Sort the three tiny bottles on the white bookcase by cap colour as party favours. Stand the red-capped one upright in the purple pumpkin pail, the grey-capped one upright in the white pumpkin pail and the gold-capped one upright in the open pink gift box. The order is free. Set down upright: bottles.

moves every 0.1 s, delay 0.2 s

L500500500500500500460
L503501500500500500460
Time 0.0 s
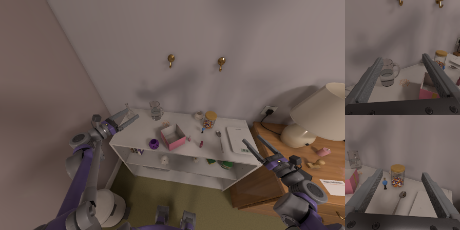C547 R598625329471507595596505529080e549558233 L447610359561507579579490439080e463556239

L507503501499500501460
R500500500 L515507503499501502460
L525512505498502503471
L534517506497502504500
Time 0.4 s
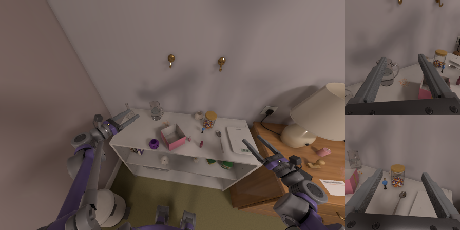C547 R599625329471507595596505529080e550558233 L449611359561508579579490439057e463556238

L542520507496503505500
L546521507496503506500
L547522508496503506500
L547522508495503506500
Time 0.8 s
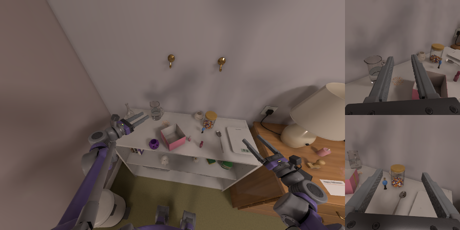C547 R598625329471507595596505529080e549558233 L465618362564516576577493437035e462556237

L546522508495503506500
L546522508496503506500
L547522508496503505500
L547522508495503505500
